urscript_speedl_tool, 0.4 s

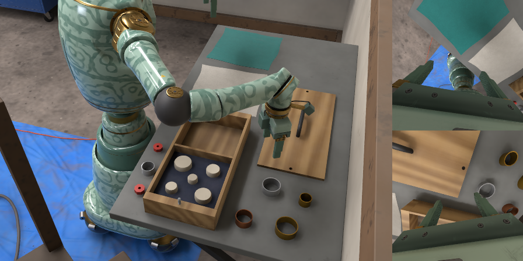R 208 855 864, -1 100 0, 20 1 -98, 76. L 43 743 1494, 0 100 -1, 21 -1 -98, 110. Base. Camera 952, -1 68 73, 100 1 0

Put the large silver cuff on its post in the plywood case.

speedl(in_tool([-0.043, 0.183, 0.056, 0.00, 0.00, 0.00]), a=5) # right
rq_move(79) # right
speedl(in_tool([0.000, 0.000, 0.000, 0.00, 0.00, 0.00]), a=5) # left
rq_move(0) # left
set_base([0.000, 0.000, 0.000])
